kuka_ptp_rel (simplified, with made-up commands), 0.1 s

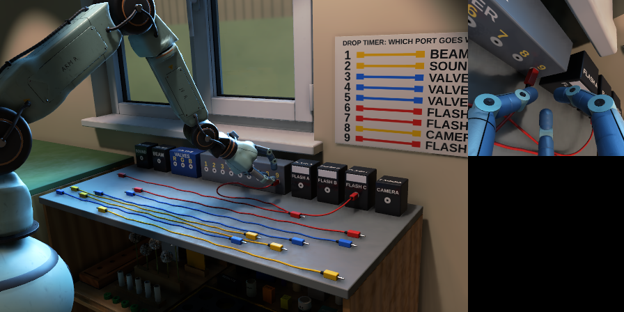R joints 7 41 105 23 -29 50, 642 -138 82, 75 -30 -59, -5 -92 40, 24, tips 0 -20 146, 17 10 146, -18 10 147. Torso joints 236. Base. Camera -403 -844 484, 76 60 -27, 61 -79 -6

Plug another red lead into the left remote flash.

PTP_REL {A1 -1.09, A2 -0.09, A3 -0.41, A4 8.32, A5 -0.92, A6 -4.42}
GRIP(24.3)
